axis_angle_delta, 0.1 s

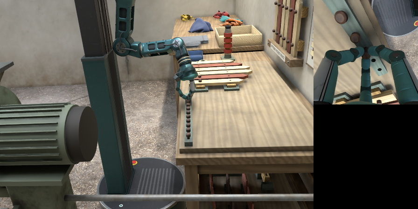R 305 -81 831, 0 -1 -100, -51 86 -1, 11, tips 0 -13 151, 12 7 152, -14 8 152. Base. Camera 347 -1400 1401, -13 90 -42, 99 11 -9

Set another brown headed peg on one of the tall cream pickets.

position: 0.1 0.6 2.8; rotation: -0.04 -0.17 0.98 0.2; gripper: 0.8; thumb: 0.0 1.9 -1.2; index: -2.6 -1.5 -2.0; middle: 2.7 -1.6 -2.0
base: 0.0 0.0 0.0
